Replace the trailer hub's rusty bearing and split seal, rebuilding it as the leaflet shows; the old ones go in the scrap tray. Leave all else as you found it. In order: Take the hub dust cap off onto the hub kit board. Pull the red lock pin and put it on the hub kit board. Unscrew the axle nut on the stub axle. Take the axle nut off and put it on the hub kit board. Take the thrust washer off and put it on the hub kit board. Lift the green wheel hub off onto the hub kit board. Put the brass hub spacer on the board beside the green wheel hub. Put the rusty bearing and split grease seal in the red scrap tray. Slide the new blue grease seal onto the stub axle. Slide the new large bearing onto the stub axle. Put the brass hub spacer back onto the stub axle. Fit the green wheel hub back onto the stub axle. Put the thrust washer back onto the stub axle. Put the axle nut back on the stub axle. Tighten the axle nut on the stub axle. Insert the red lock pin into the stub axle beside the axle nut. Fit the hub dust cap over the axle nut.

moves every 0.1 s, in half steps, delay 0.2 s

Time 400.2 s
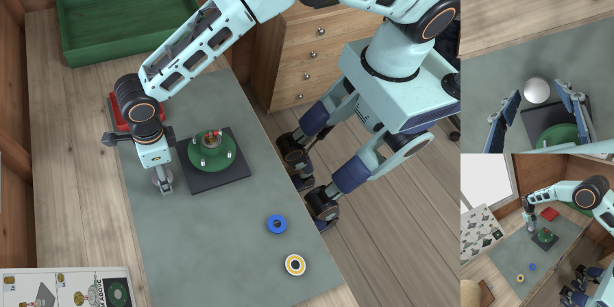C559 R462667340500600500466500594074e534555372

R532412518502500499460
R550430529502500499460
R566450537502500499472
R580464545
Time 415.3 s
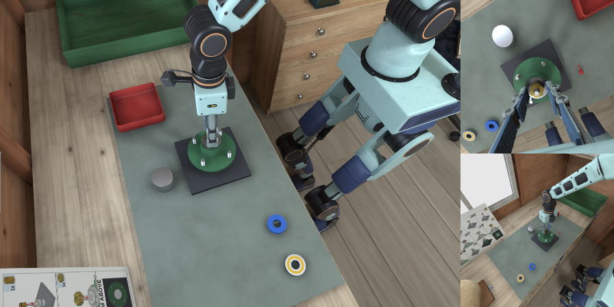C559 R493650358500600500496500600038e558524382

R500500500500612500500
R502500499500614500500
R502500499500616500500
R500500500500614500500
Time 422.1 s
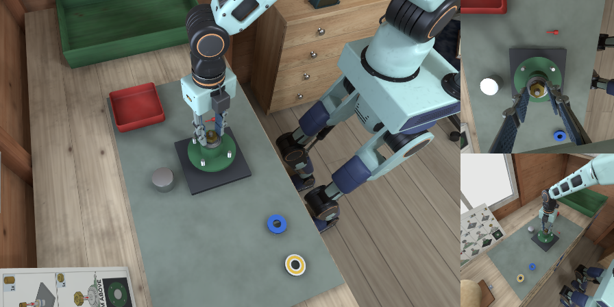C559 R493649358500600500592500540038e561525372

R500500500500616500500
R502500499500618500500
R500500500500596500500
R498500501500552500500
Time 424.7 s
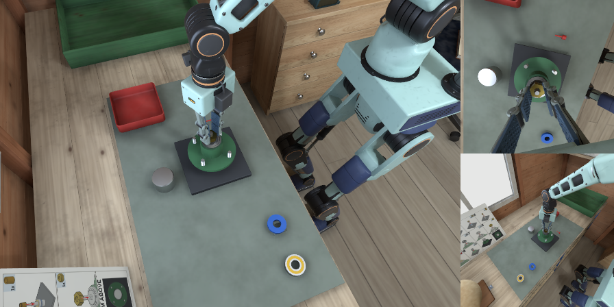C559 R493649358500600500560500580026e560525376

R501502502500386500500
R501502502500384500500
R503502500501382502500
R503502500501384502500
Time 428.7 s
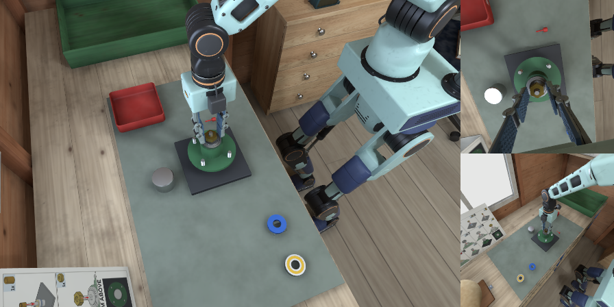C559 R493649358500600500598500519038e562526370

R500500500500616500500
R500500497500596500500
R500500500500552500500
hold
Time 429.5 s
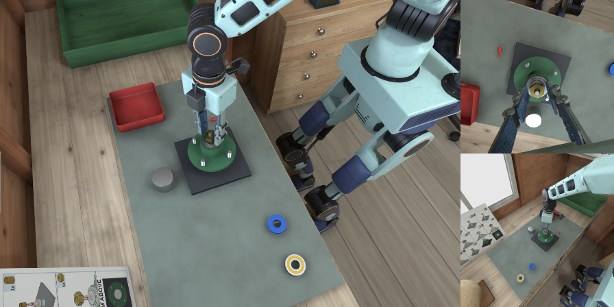C559 R493649358500600500577500436038e565528363

R500500500500500500480
hold
R500500500
hold
hold
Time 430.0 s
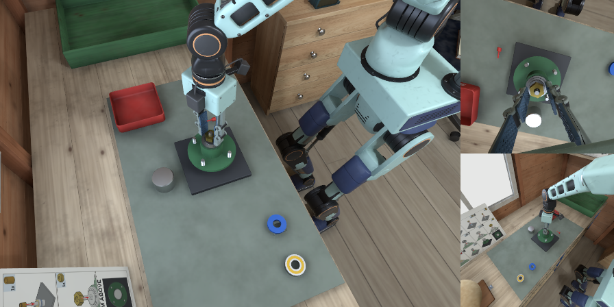C559 R493649358500600500577500436028e565528363

hold
R503500500500482500500
R503498500500436500500
R503498500502400499500
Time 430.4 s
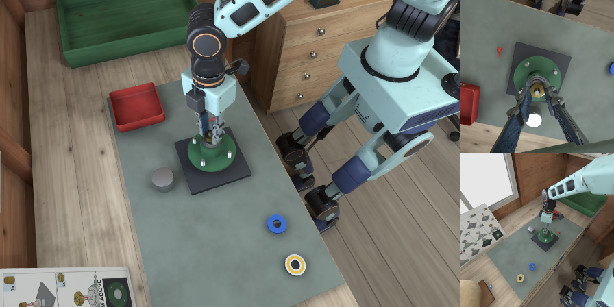C559 R493649358500600500578500437026e565528364

R503498500502386499500
R501498502500384500500
R501500502500382500500
R501500502500382500500
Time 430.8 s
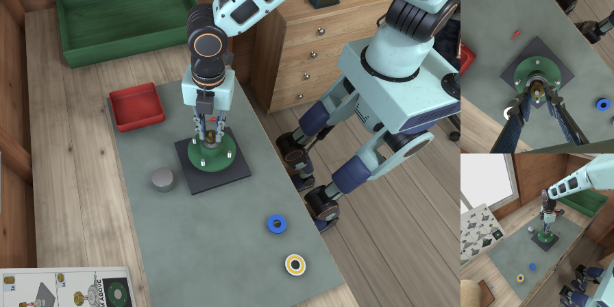C559 R493649358500600500600500494026e563526368

R501500502500384500500
R501500502501384502500
R501500502501386502500
R500500500500386500500
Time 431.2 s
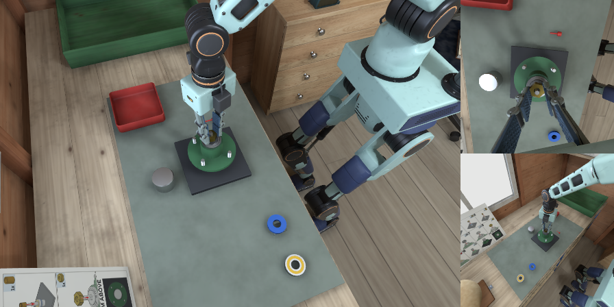C559 R493649358500600500568500574026e560525376

R500500500500384500500
R500500500500384500500
R500500500500384500500
R500500500500388500500
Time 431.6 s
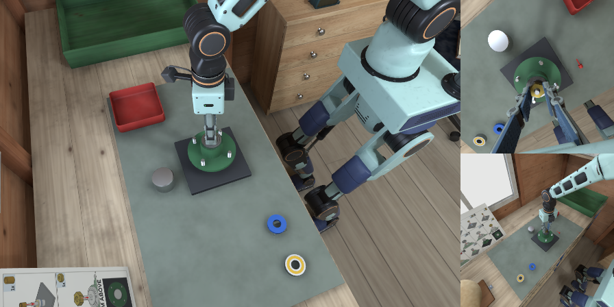C559 R493649358500600500476500597026e557524384

R500500500500386500500
R502500499500386500500
R502500499500386500500
R502500499500386500500
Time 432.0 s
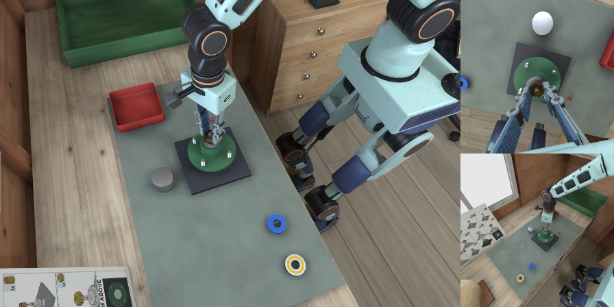C559 R493649358500600500410500544026e554525390

R502500499500382500500
R503500500500386500500
R503502500500386500500
R503502500500386500500
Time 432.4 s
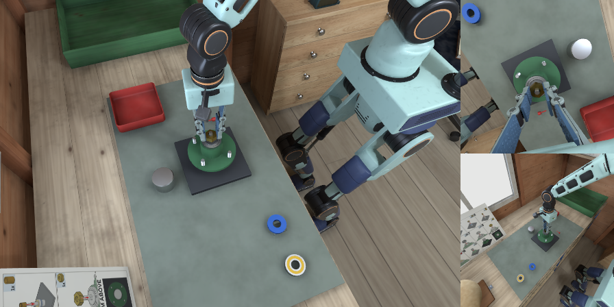C559 R493649358500600500404500471026e552526395

R504502499500384500500
R504502499500402500512
R504502502500450500500
R504502502500484500500
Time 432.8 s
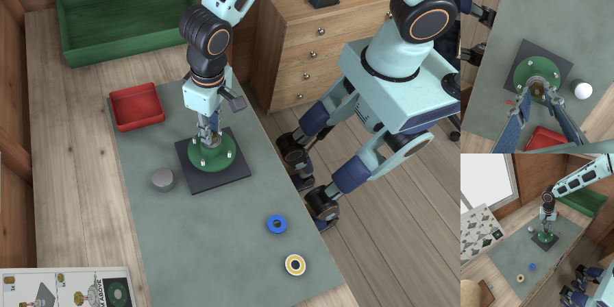C559 R493649358500600500469500405026e549528403

R500500500
R499500498499518498500
R500500500499564498500
R500500500500602500500
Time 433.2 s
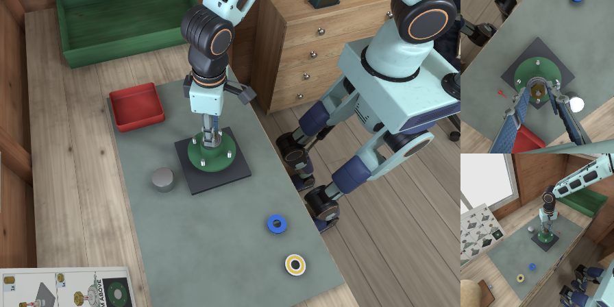C559 R493649358500600500482500402038e549528404

R500498500501616502500
R499498498501616502500
R500500500500616500500
R500500500500616500500
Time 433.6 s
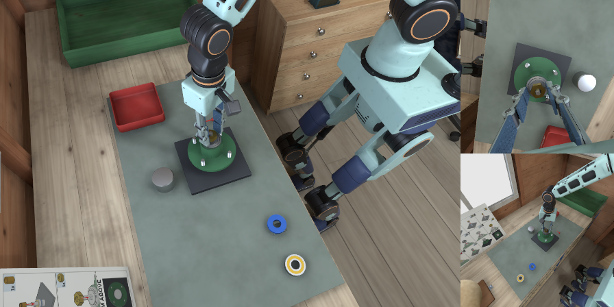C559 R493649358500600500421500439038e552526397

R500500500500616500500
R499500498500616500500
R500500500500616500500
R500498500500616500500
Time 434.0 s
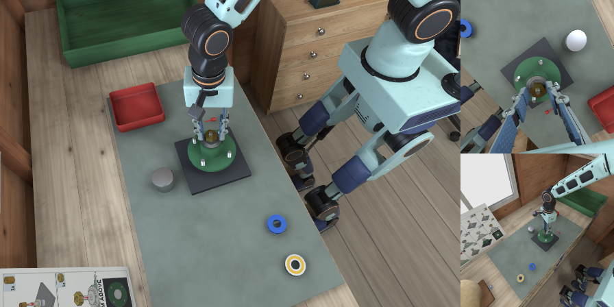C559 R493649358500600500402500522038e555525390

R500498500500614500500
R500500500500616500500
R500500500500616500500
R500500500500614500500
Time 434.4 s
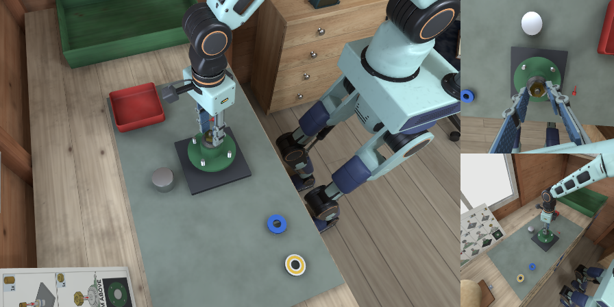C559 R493649358500600500454500589038e557524384

R500500500500614500500
R500500500500614500500
R500500500500614500500
R500500500500614500500
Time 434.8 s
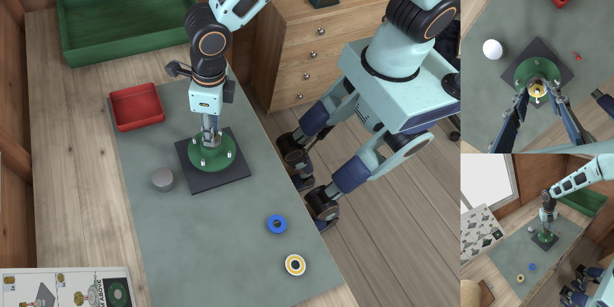C559 R493649358500600500528500596038e559524379

R500500500500614500500
R499500498500612500500
R499502498500616500500
R500500500500616500500
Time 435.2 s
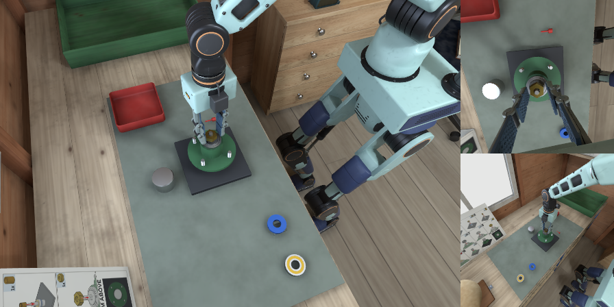C559 R493649358500600500591500541038e562525372

R501500502500616500500
R500500500500596500500
R499500498500552500500
hold
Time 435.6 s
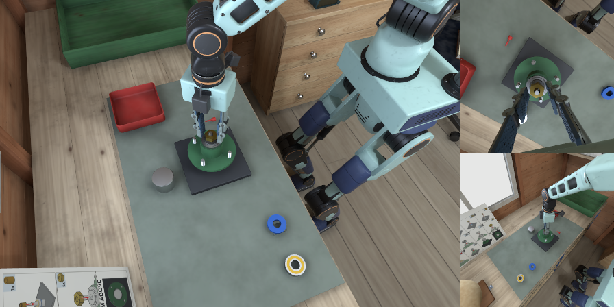C559 R493649358500600500590500455038e564527365

hold
hold
R501500502500500500480
hold
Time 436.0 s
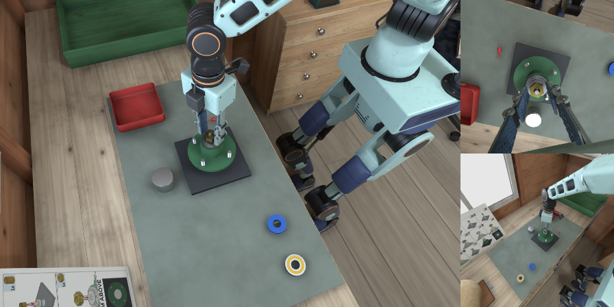C559 R493649358500600500577500436038e565528363

R500500500
hold
hold
hold
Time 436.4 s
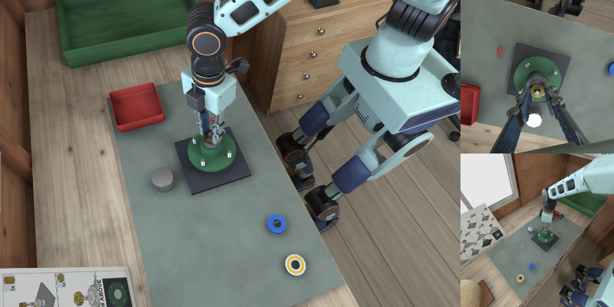C559 R493649358500600500577500436026e565528363

R502500499500482500500
R502500499500438500500
R502500499500402500500
R502500499500390500500
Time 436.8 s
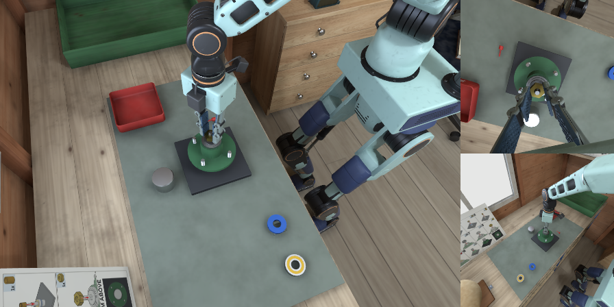C559 R493649358500600500588500453026e564527365

R502500499500388500500
R502502499500388500500
R502502499501388502500
R502502499501386502500
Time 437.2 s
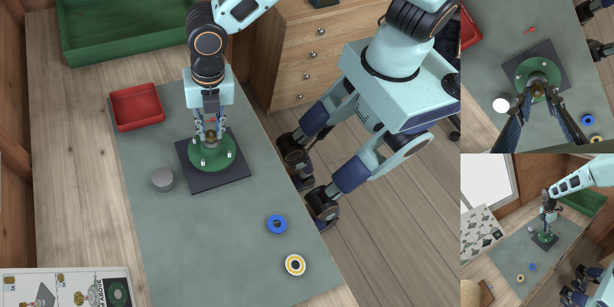C559 R493649358500600500594500534026e562525372

R502502499500386500500
R503502500500388500500
R503502500500390500500
R503502500500388500500
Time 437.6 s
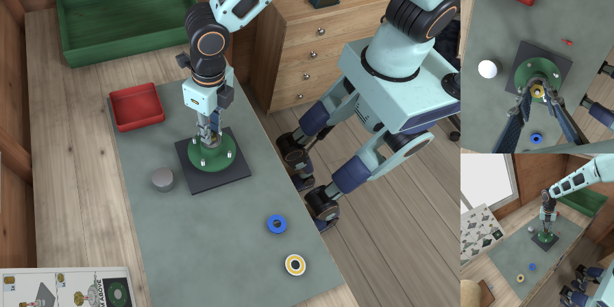C559 R493648358500600500536500593026e560524378

R503502500500388500500
R503502500502386499500
R503502500502388499500
R503502500500390500500
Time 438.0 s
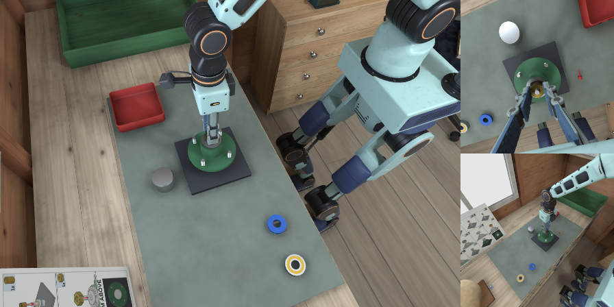C559 R493648358500600500453500588026e557524385

R503502500500386500500
R503502500502388499500
R503502500502388499500
R503502500500390500500
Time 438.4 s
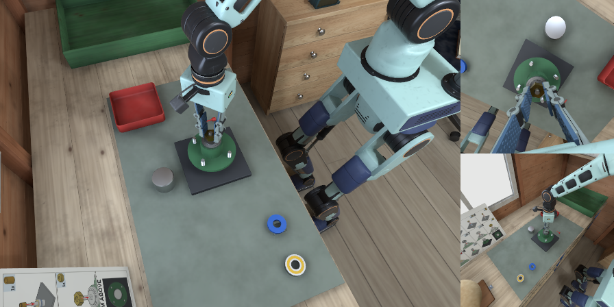C559 R493648358500600500406500533026e555524390

R503502500500388500500
R503502500500386500500
R503502500500388500500
R503504500500390500500
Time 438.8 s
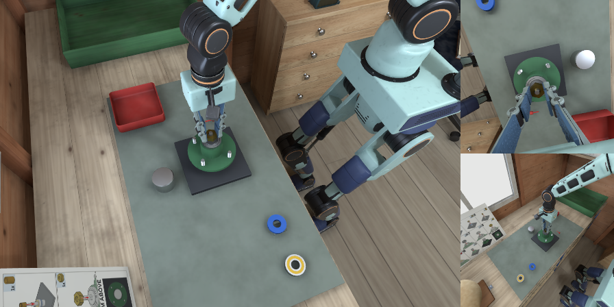C559 R493648358500600500418500442026e552526398

R503502500500404500500
R501500502500448500500
R501498502
hold
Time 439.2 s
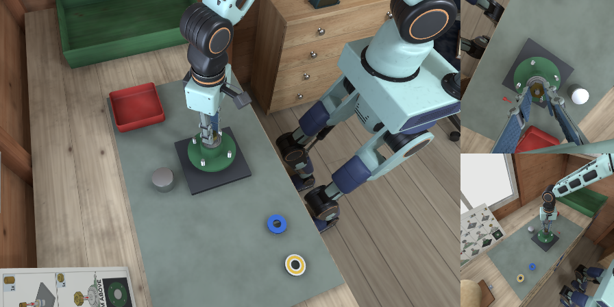C559 R493648358500600500470500405026e550527403

hold
hold
R501474502
R501452502
R498448507500506500490
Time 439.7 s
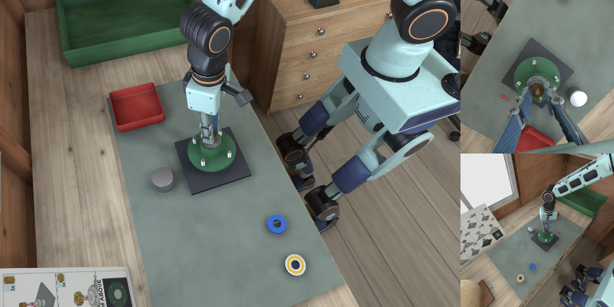C559 R493648358500600500470500405026e550527403

R491460514500514500500
R483478523500534500500
R477494533500554500500
R472508539500564500500
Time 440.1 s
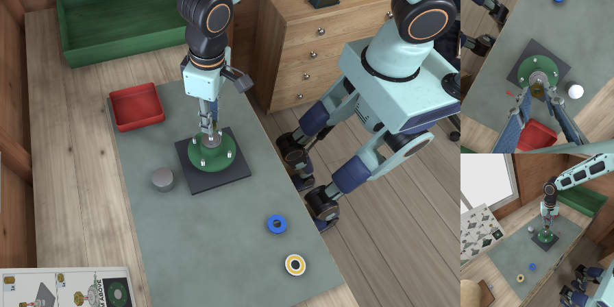C559 R492638360500600500462500408026e555523404

R470514543500564500500
R470514543500566500500
R471514545501566502500
R471516545501566502500
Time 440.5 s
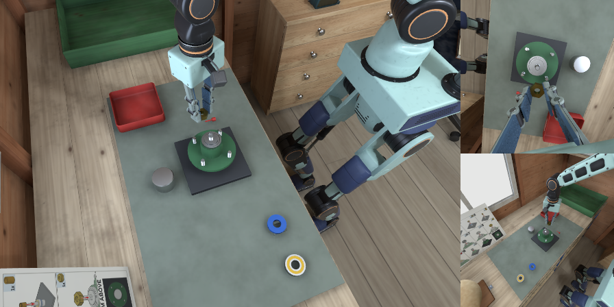C559 R486639369500600500423500436026e553525404

R472516542500566500500
R475520537500564500500
R478526534501564502500
R480542533501552502500
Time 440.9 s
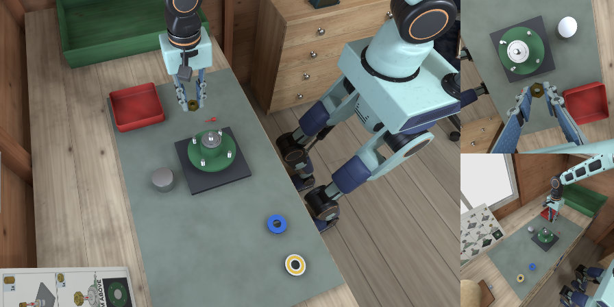C559 R480643378500600500402500481026e550527404

R480554530500536500500
R486574521500520500500
R493584510
R498582504
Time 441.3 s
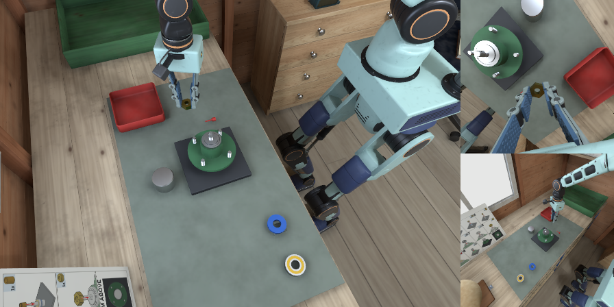C559 R475653385500600500401501516026e543533404

R500570500
R500552500
R500542500
R500534500
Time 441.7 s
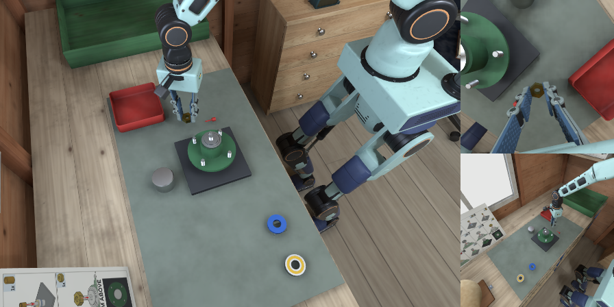C559 R475670386500600500401500517026e537541403

R501530502
R500516500
hold
hold
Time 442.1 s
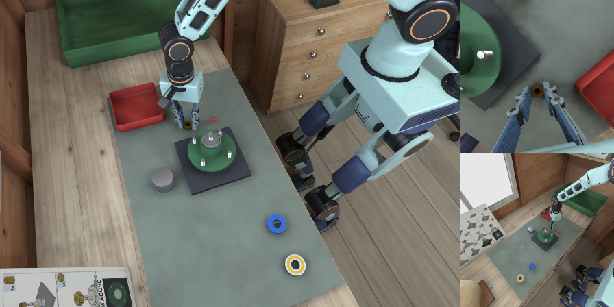C559 R475677386500600500401500517026e534544403

R500500500
hold
hold
hold
R500500500500500500516
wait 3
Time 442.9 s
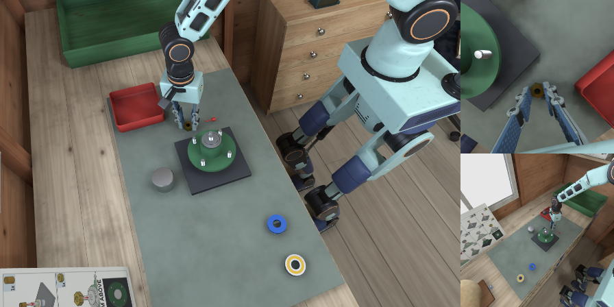C559 R475677386500600500401500517028e534544403

hold
hold
R500490500
R500468500500502500500
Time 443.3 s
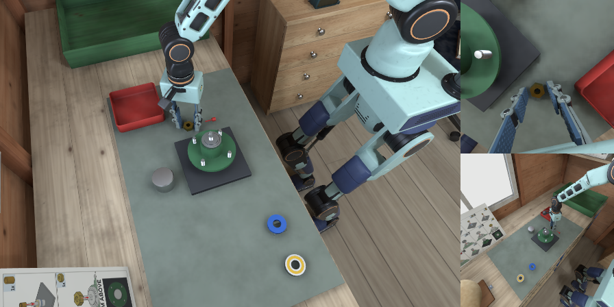C559 R475677386500600500401500517042e534544403

R502440499500508500500
R500414500500522500500
R502400496500532500500
R507402487500538500500
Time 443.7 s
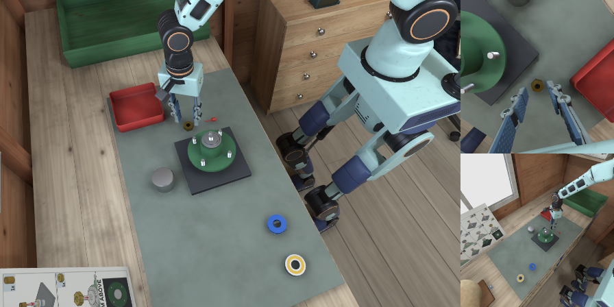C559 R475665386500600500403500525042e540537403

R516412475499542498504
R523434465499546498500
R527454457500548497500
R534468446500548497500
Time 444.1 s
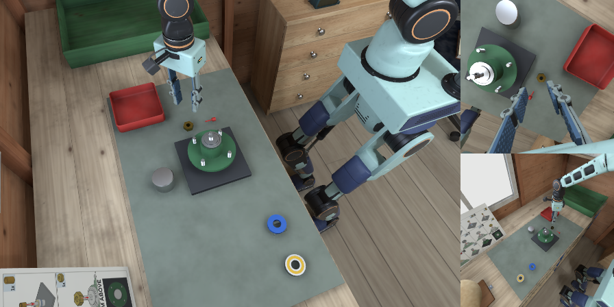C559 R478646381499600500415500553046e550527399

R538474441500548500500
R543478437500548500500
R541480438500546500500
R536486445499544498500
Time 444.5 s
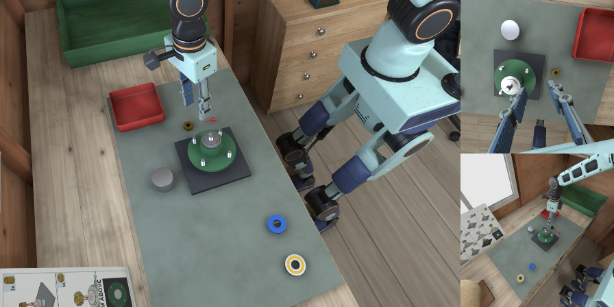C559 R485640371499600500437500577046e555524394

R529498455499536498500
R520518470499522498500
R513536480500512500500
R504550492
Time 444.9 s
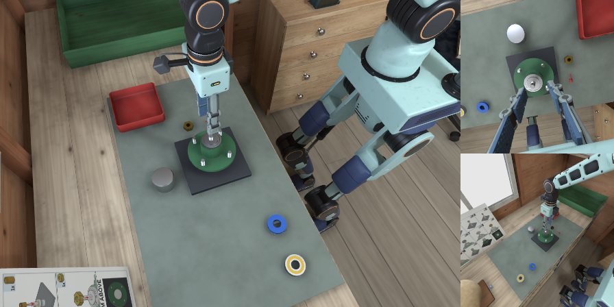C559 R492639360500600500462500592046e561521388

R502552499
R500548500
R498534501500500500500
R498516501
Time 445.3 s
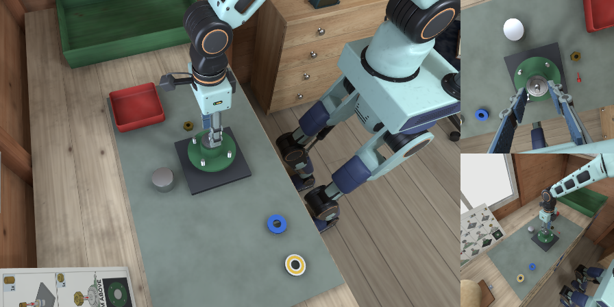C559 R493650358500600500465500594046e557525384

hold
hold
R500502500500500500490
R500502500500500500490
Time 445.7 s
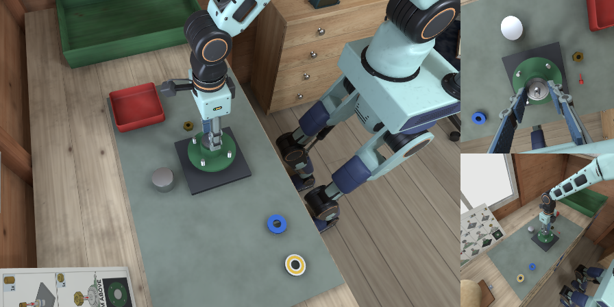C559 R493652358500600500465500594046e556525384

R500502500500500500490
R500502500500500500487
hold
hold
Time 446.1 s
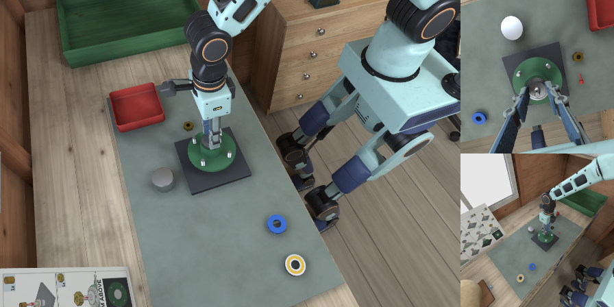C559 R493652358500600500465500594034e556525384

hold
hold
R500492500
R500470500
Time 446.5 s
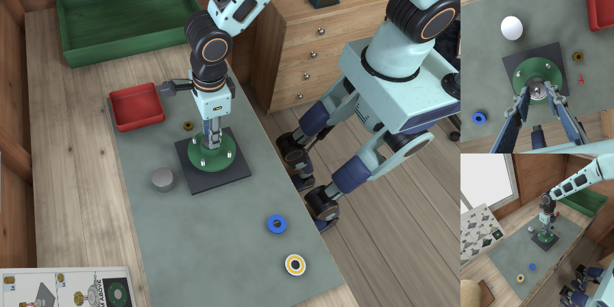C559 R493652358500600500465500594033e556525384

R500446500
R496436501
R485448504
R466470506
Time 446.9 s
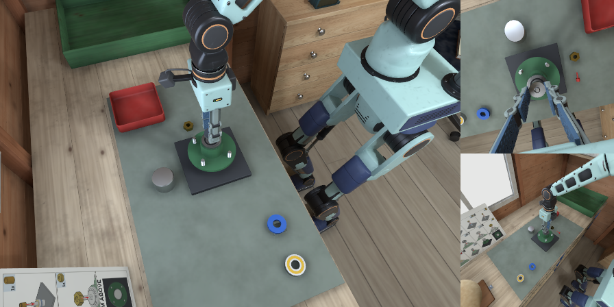C559 R493642358499600500465500594033e560522386

R445492507
R424512513
R413524514
R405530515
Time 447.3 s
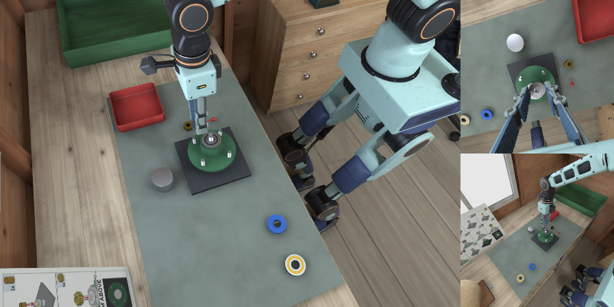C559 R482639360500600500465500594033e554526386

R408540515
R421556512
R440572508
R465584504
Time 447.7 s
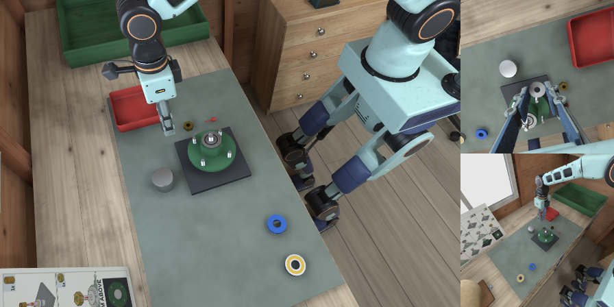C559 R463648363501600500465500594033e539541385

R486588501
R497580500
R500568500
R502550499
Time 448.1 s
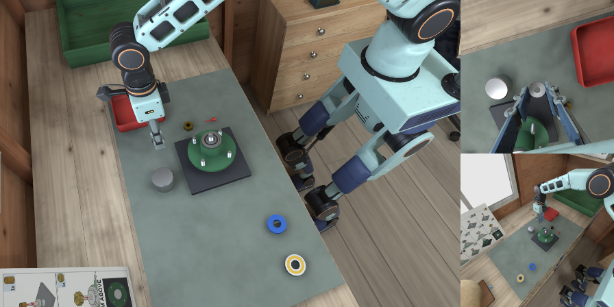C559 R458664364500600500466500594033e533551384

R502540499
R500534500
R500528500
R500512500
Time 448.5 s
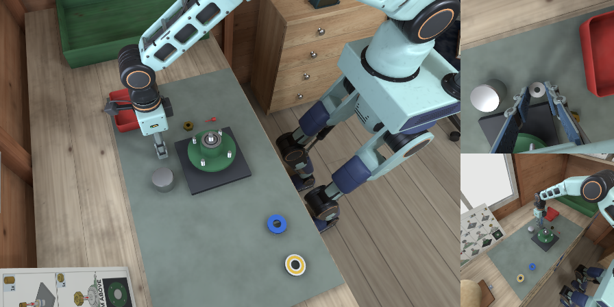C559 R458676363500600500465500594033e529558383

hold
hold
R500502500500500500513
hold
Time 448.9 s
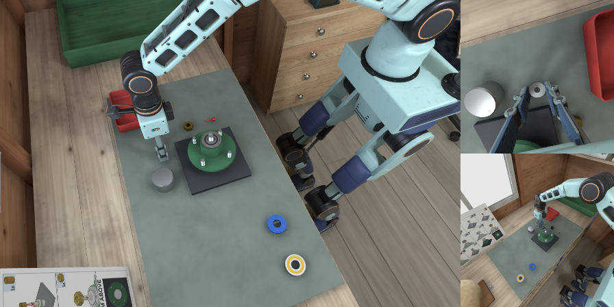C559 R458678363500600500465500594033e529559383

hold
R502502499
R502492499
R502468499
